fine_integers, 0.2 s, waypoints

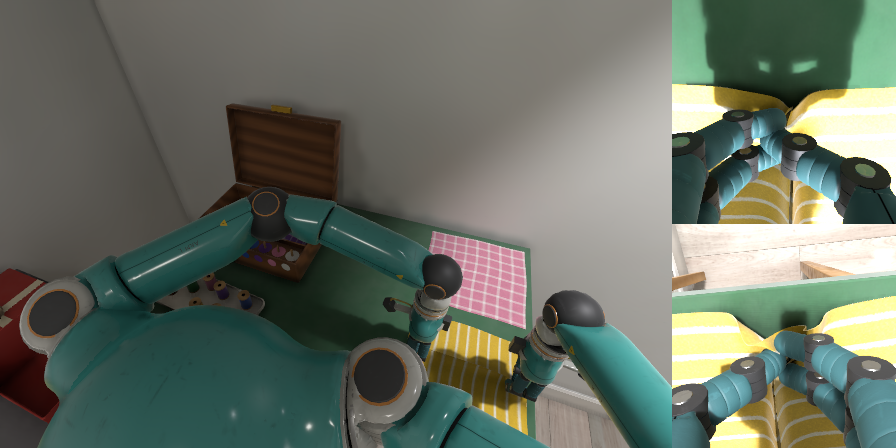R 260 -478 811, 0 0 -100, -98 18 0, 0, tips 0 -7 144, 12 2 146, -12 4 146. L 292 -290 810, 0 1 -100, 98 -19 0, 0, tips 0 -6 141, 12 -7 144, -12 -5 145. Base. Camera -78 -223 1479, 71 19 -68, 24 -97 -3
25998,-47839,81109,-20084,24109,19,0,0,-747,14400,1151,231,14608,-1152,353,14632,29201,-29009,80998,-24199,-20004,-111,0,0,-573,14073,1151,-696,14350,-1152,-463,14544,0,0,0

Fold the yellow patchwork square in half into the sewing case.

25994,-47829,82806,-20094,24109,-3,0,0,1645,12935,1152,-1778,13493,-1152,-1655,13483,29194,-29016,82695,-24191,-20009,-117,0,0,-2151,12982,1151,481,13784,-1151,1436,13532,-21,6,-1
